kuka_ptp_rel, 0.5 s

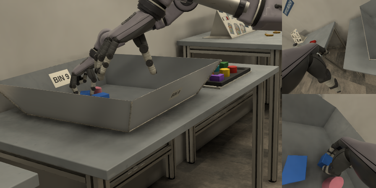R joints 31 -4 39 -5 -33 2, 630 -224 758, 0 0 -100, 100 4 0, 31, tips 15 21 124, 22 67 125, 5 67 126, -11 40 61, -27 38 56. L joints 1 27 112 23 -75 10, 487 386 956, 0 0 -100, -100 0 0, 96, tips 15 12 123, 26 -105 124, 5 -106 125, -16 -106 122, -40 -102 103. Torso joints 541. Base. Camera 522 1306 1149, -7 -96 -26, -99 9 -6

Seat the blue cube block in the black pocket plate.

R: PTP_REL {A1 -13.82, A2 4.25, A3 38.75, A4 17.02, A5 -26.77, A6 -22.71}
R: GRIP(16.1)
R: SET_ring({ring_x -0.1, ring_y 1.0, ring_z -3.3})
R: SET_little({little_x 0.0, little_y 1.0, little_z -2.3})
L: PTP_REL {A1 0.02, A2 -0.06, A3 0.00, A4 -0.03, A5 -0.02, A6 -0.02}
